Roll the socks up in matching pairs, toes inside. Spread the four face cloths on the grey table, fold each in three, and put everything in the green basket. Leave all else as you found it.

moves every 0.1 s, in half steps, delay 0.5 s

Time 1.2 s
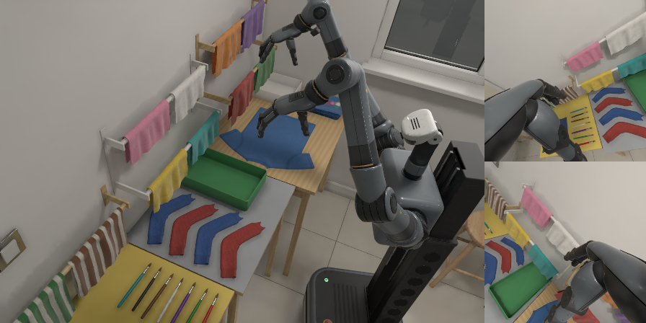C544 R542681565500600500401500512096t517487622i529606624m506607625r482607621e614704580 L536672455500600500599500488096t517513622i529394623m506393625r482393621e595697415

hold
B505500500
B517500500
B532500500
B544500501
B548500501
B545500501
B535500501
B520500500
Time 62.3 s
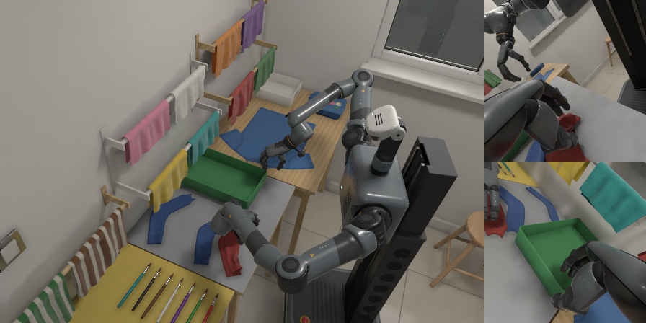C544 R550808560500600500400500507039t517519623i526575624m506575624r485575621e639728612 L525834493516597518435524428041t516482624i526424625m506424624r485424621e550767404

L503502505t500499501i500503501m500504501r500505500
L504502502502500499500t500498500i500504500m500504500r500505500
L500502500502500499500t500497500i500504500m500505500r500505500
L499502498502500496500t500496500i500505500m500505500r500505500e499498503
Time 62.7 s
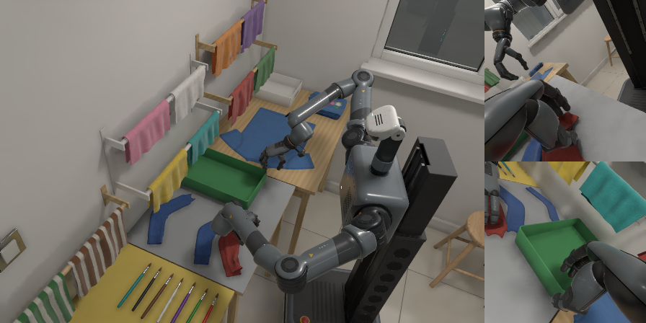C544 R550808560500600500400500507039t517519623i526575624m506575624r485575621e639728612 L526835494517597519435525428030t517474623i526429624m506427624r485429621e549768404

L498502497i500505500m500505500r500505500
L495502496t500497500i500505500m500505500r500505500
L495502496502500499500t500496500i500505500m500505500r500504500
L497500495t500496500i500505500m500505500r500505500
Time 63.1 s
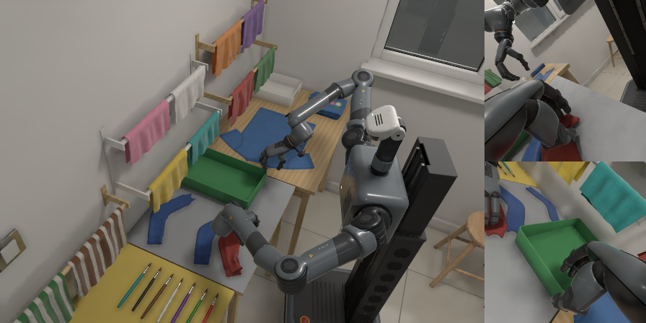C544 R550808560500600500400500507039t517519623i526575624m506575624r485575621e639728612 L526836495517596520436527428024t517473623i525433625m506432625r486434621e550769404

L498500497502500499500t500496500i500505500m500505500r500505500
L498502497502500499500t500496500i499505500m500505500r500505500
Lt500496500i500505500m500505500r500505500
L500500500t500496500i499506500m500506500r500505500
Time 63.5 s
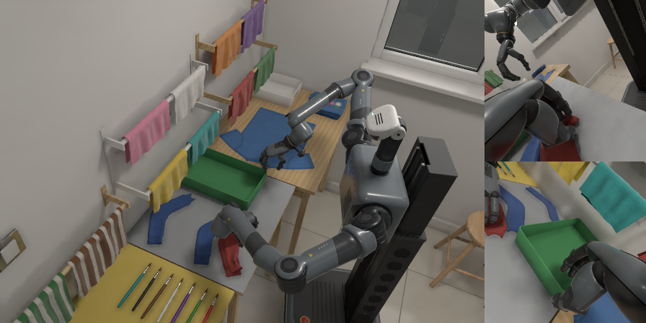C544 R550808560500600500400500507039t517519623i526575624m506575624r485575621e639728612 L525836494519596521436529428016t517470623i525438625m506438625r486440621e550769405

L498496501t500496500i499506500m500506500r500505500
L498494501t500495500i499506499m500506499r500505500
L497492499t500494500i500506499m500506500
L496490500t500496499i500504499m500503499
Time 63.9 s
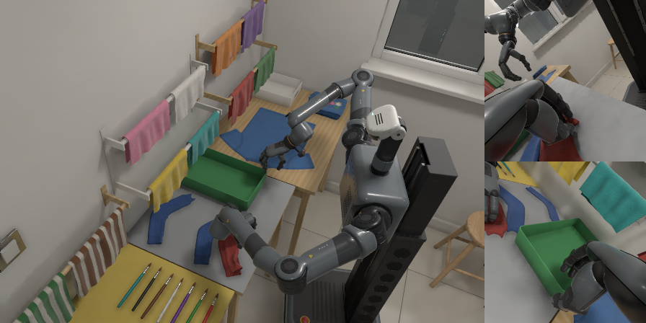C544 R550808560500600500400500507039t517519623i526575624m506575624r485575621e639728612 L525836494520595523437530429004t517465623i524444625m506444625r487446621e550769404

L494486501t502482494i499512496m500507497
L494484501t504469487i498519492m500512494
L496488500t505462481i498523489m500514492
Lt505463482
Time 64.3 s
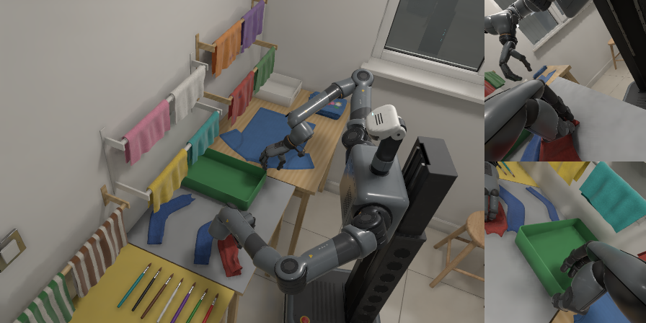C544 R550808560500600500400500507039t517519623i526575624m506575624r485575621e639728612 L525836494520595523437530429000t517464624i524448625m506448626r487451621e550769404

hold
hold
hold
hold
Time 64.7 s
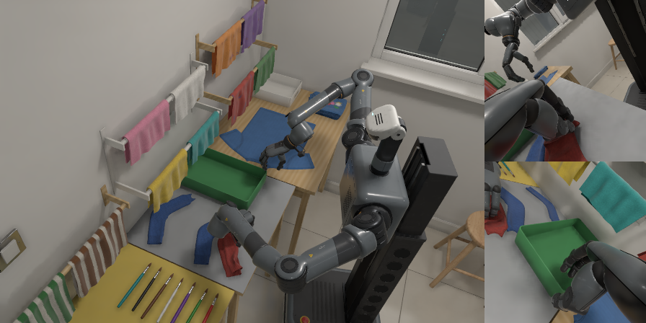C544 R550808560500600500400500507039t517519623i526575624m506575624r485575621e639728612 L523832494520595523437530429000t517463624i524450625m506449626r487452621e549768405

L495500507500510500500
L487498514500518500500
L487498517500522500500
R500500500 L488500516500522500500
L492500514500520500500
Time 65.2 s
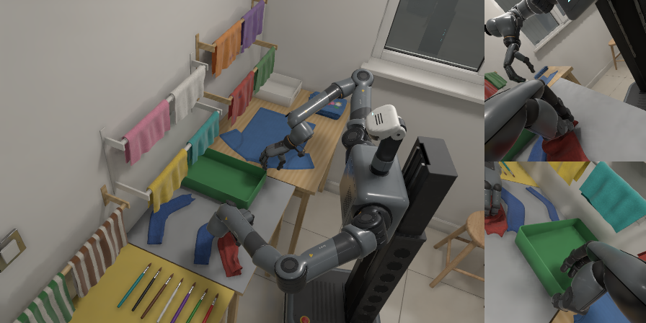C544 R550808560500600500400500507039t517519623i526575624m506575624r485575621e639728612 L523832494520595523437530429000t516461624i524450625m506449626r487452621e549768405

L495500512500520500500
L498502508500514500500
L498506508498506501500
L499510505e495496515
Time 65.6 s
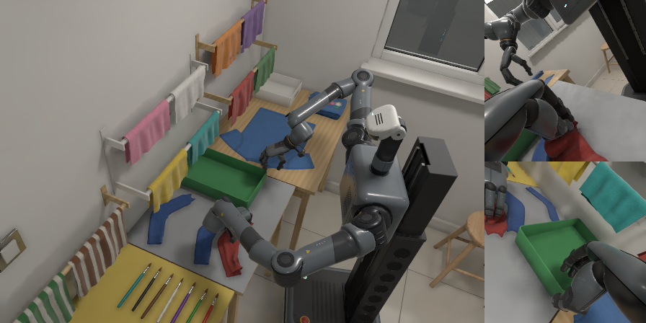C544 R550808560500600500400500507039t517519623i526575624m506575624r485575621e639728612 L521832497523595520428530438000t516461624i524451625m506449626r487452621e546770414

L500512504500502500500
L500510504500504500500
L501510506t506466483i498520490m500513493
L503504505t504474488i499514493m500508494r500498500
